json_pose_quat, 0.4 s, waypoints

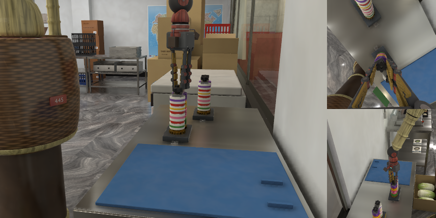R 429 356 189, 0 0 -100, 98 -19 0, 32. Base. Camera 935 -570 361, -51 82 -25, 85 53 0
{"arm": {"position": [0.429, 0.356, 0.189], "rotation": [0.000, -0.772, -0.635, -0.001], "gripper": 0.032}, "base": [0.000, 0.000, 0.000]}

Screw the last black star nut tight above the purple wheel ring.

{"arm": {"position": [0.430, 0.356, 0.190], "rotation": [0.000, -0.775, -0.632, 0.000], "gripper": 0.047}}
